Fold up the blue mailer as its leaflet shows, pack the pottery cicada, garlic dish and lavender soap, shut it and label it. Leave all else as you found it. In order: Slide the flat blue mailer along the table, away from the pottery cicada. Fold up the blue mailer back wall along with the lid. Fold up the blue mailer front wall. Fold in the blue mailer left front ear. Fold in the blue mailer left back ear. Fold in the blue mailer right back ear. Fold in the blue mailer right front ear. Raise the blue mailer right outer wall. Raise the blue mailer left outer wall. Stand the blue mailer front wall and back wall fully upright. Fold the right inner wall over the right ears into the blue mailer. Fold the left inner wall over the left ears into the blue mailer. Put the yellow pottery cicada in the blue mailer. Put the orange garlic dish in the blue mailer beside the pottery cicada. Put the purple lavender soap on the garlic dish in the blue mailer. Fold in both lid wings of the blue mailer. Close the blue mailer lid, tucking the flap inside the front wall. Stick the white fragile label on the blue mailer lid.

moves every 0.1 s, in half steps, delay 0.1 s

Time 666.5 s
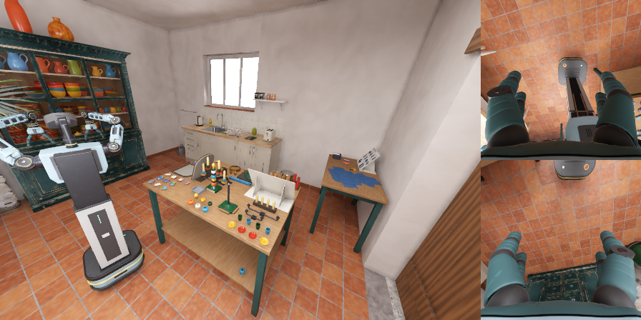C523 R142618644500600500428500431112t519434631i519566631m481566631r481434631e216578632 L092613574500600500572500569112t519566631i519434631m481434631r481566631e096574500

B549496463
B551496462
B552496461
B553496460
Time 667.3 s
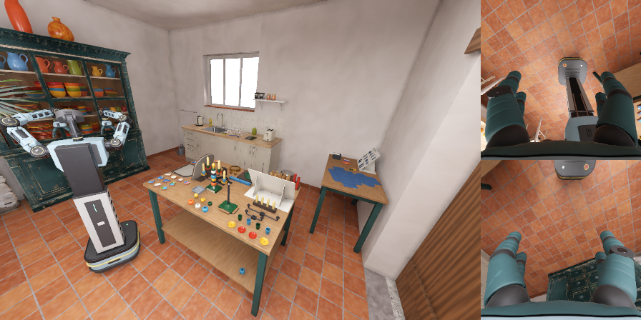C523 R145618691500600500414500450112t519434631i519566631m481566631r481434631e215578663 L080613636500600500586500550112t519566631i519434631m481434631r481566631e066574562

B558495456
B559495456
B559495456
B560495455
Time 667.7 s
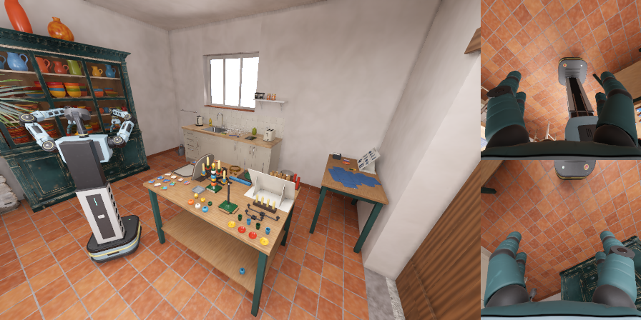C523 R151619718500600500408500462112t519434631i519566631m481566631r481434631e217578680 L080613671500600500592500538112t519566631i519434631m481434631r481566631e056574600

B560495454
B560495455
B560494455
B560494455
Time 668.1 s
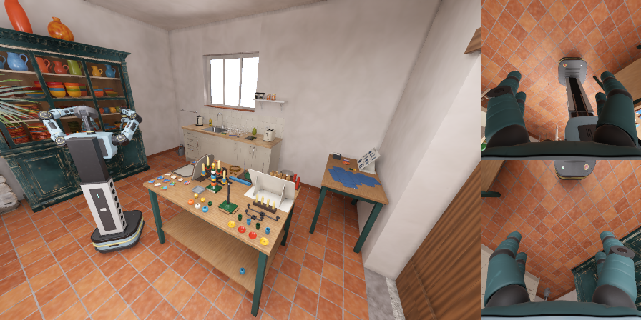C523 R161619743500600500403500475112t519434631i519566631m481566631r481434631e221578697 L084613707500600500597500525112t519566631i519434631m481434631r481566631e051574639

B560495455
B560495455
B560495455
B559495456
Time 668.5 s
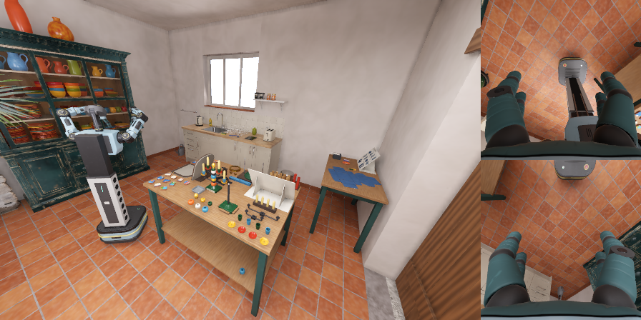C523 R176618767500600500401500488112t519434631i519566631m481566631r481434631e228578713 L094613742500600500599500512112t519566631i519434631m481434631r481566631e052574680

B558495457
B557495457
B556495457
B555495458
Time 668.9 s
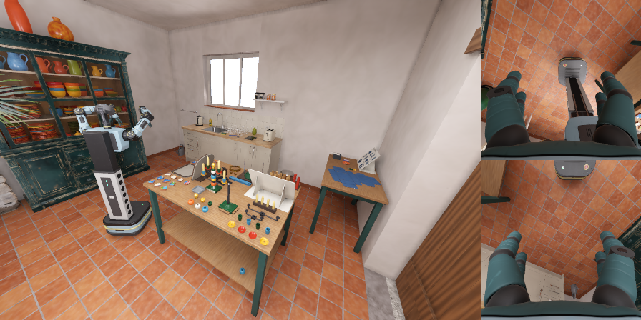C523 R192619789500600500400500501112t519434631i519566631m481566631r481434631e237578728 L108613775500600500600500498112t519566631i519434631m481434631r481566631e058574718

B555495459
B554496460
B552496461
B550496463
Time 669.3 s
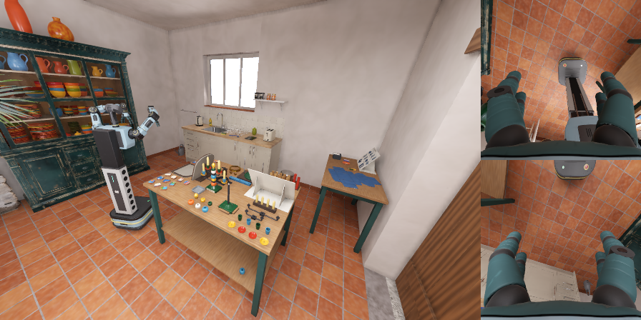C523 R210618807500600500401500514112t519434631i519566631m481566631r481434631e247578741 L125613803500600500599500486112t519566631i519434631m481434631r481566631e068574754

B548496464
B547496465
B546497466
B544497467
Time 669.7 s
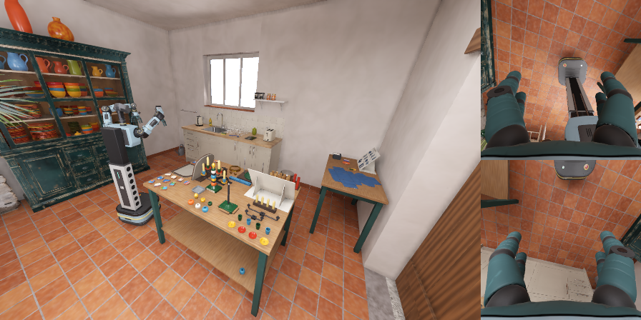C523 R228618821500600500403500525112t519434631i519566631m481566631r481434631e258578751 L143613826500600500597500475112t519566631i519434631m481434631r481566631e081574784

B542497468
B540497470
B538497472
B535497473
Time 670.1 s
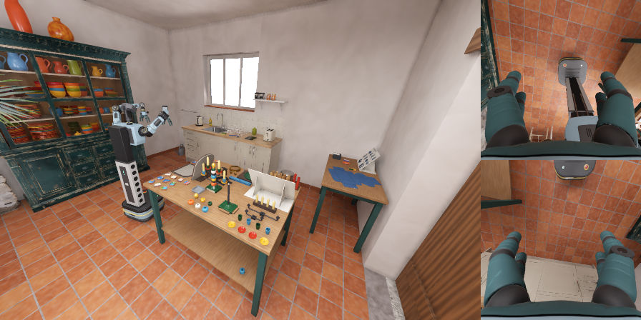C523 R245619831500600500406500534112t519434631i519566631m481566631r481434631e267578759 L161613845500600500594500466112t519566631i519434631m481434631r481566631e095574809

B533498475
B531498477
B529498478
B527498480
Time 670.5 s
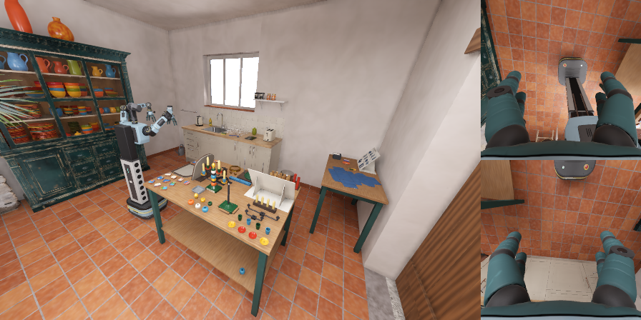C523 R259618838500600500409500541112t519434631i519566631m481566631r481434631e276578764 L176613859500600500591500458112t519566631i519434631m481434631r481566631e107574827

B524499482
B521499484
B519499486
B517499488
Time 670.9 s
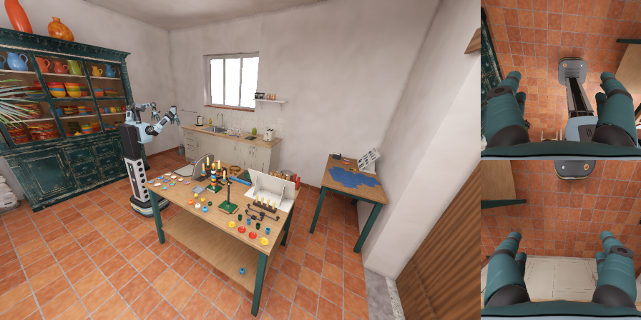C523 R269619843500600500411500547112t519434631i519566631m481566631r481434631e282578768 L188613868500600500588500453112t519566631i519434631m481434631r481566631e117574840

B514499489
B511499491
B508499494
B506500496
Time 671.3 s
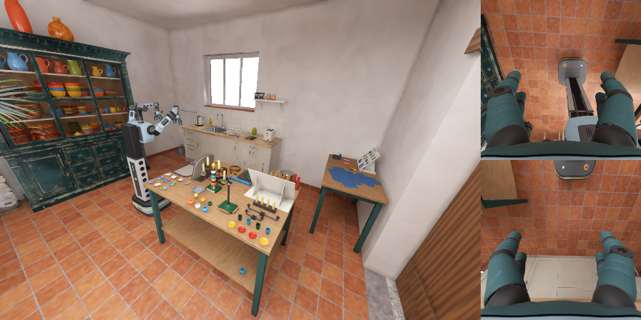C523 R275619845500600500413500549112t519434631i519566631m481566631r481434631e286578770 L195613873500600500587500450112t519566631i519434631m481434631r481566631e124574848

hold
hold
hold
hold
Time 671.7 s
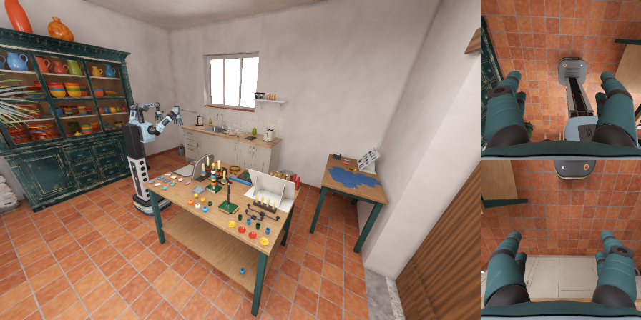C523 R277619846500600500413500550112t519434631i519566631m481566631r481434631e286578770 L196613874500600500586500450112t519566631i519434631m481434631r481566631e125574849

hold
hold
hold
B502500499
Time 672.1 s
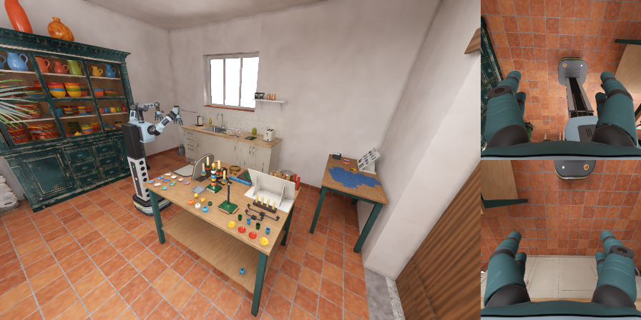C523 R277619845500600500413500550112t519434631i519566631m481566631r481434631e286578771 L196613874500600500586500450112t519566631i519434631m481434631r481566631e125574849

B505501497
B508501495
B510501493
B512501491
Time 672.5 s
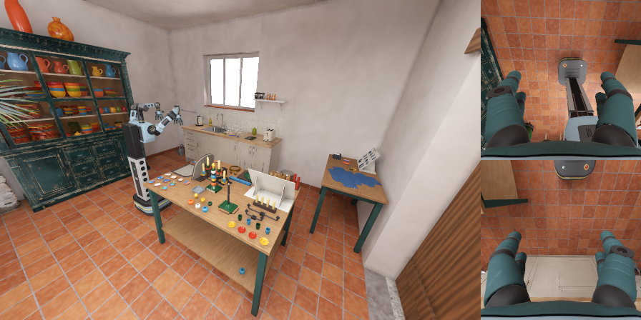C523 R278618846500600500414500551112t519434631i519566631m481566631r481434631e287578771 L198613875500600500586500449112t519566631i519434631m481434631r481566631e127574852

B514502489
B517502488
B520503486
B522503485
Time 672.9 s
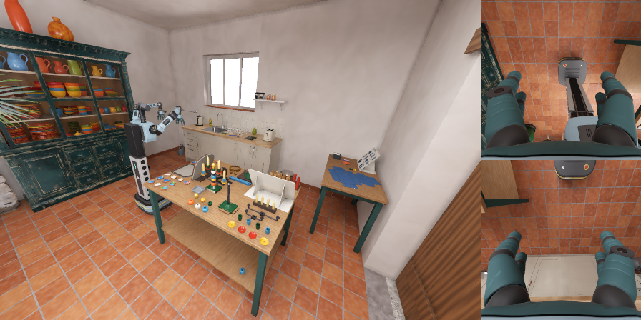C523 R283618849500600500415500553112t519434631i519566631m481566631r481434631e290578774 L204613880500600500584500446112t519566631i519434631m481434631r481566631e132574859

B524503483
B527503481
B529503479
B531503478
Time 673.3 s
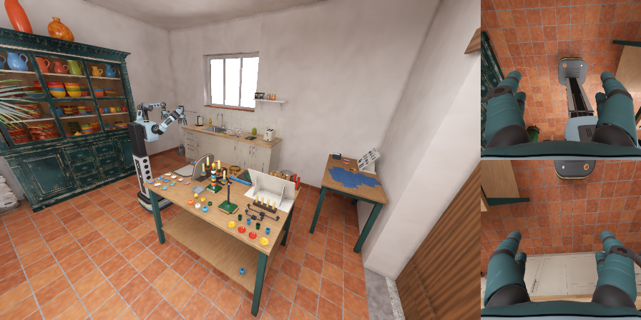C523 R292618853500600500418500558112t519434631i519566631m481566631r481434631e295578778 L214613889500600500582500442112t519566631i519434631m481434631r481566631e142574871

B533504477
B536504475
B538504473
B539504472
